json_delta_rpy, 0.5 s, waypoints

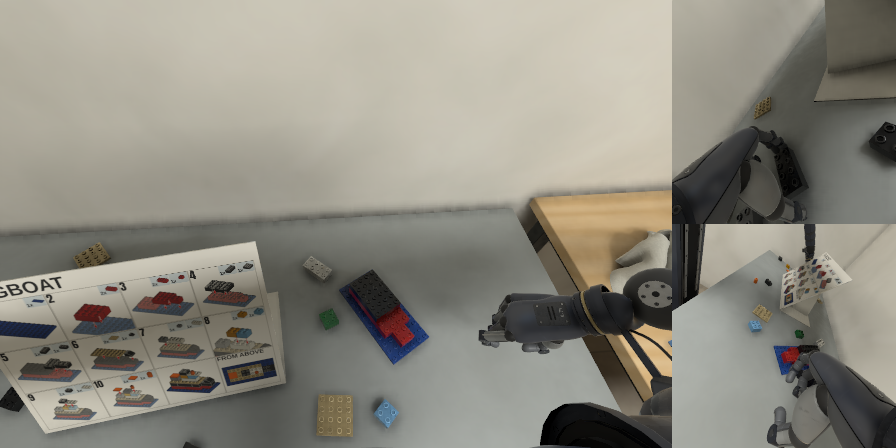R 245 -320 113, 0 0 -100, 27 96 0, 22, tips 17 21 106, 17 72 107, 6 43 74, -10 40 66, -21 39 59. L 410 646 18, 2 -2 -100, -79 61 -3, 80, tips 15 1 125, 23 -92 126, 6 -95 125, -10 -40 66, -21 -39 60. Base. Camera 124 -10 666, 60 -8 -79, -13 -99 0

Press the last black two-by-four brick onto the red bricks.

{"right": {"position": {"x": -0.1, "y": -0.1, "z": 0.0}, "grip": 0.24, "thumb": {"thumb_x": 0.0, "thumb_y": -0.1, "thumb_z": 0.1}, "index": {"index_x": 0.0, "index_y": 0.1, "index_z": 0.0}, "middle": {"middle_x": 0.0, "middle_y": 0.5, "middle_z": -0.5}, "ring": {"ring_x": -0.2, "ring_y": -0.4, "ring_z": -0.2}, "little": {"little_x": 0.4, "little_y": 0.0, "little_z": -0.5}}, "left": {"position": {"x": 2.0, "y": -3.7, "z": 0.8}, "rotation": {"roll": 0.0, "pitch": 0.0, "yaw": -0.5}, "grip": 0.65, "thumb": {"thumb_x": 0.1, "thumb_y": -9.0, "thumb_z": -0.4}, "index": {"index_x": 0.5, "index_y": 4.6, "index_z": -0.4}, "middle": {"middle_x": 0.0, "middle_y": 10.0, "middle_z": 0.0}, "ring": {"ring_x": 0.0, "ring_y": 0.0, "ring_z": 0.4}, "little": {"little_x": 0.0, "little_y": -0.1, "little_z": 0.3}}}
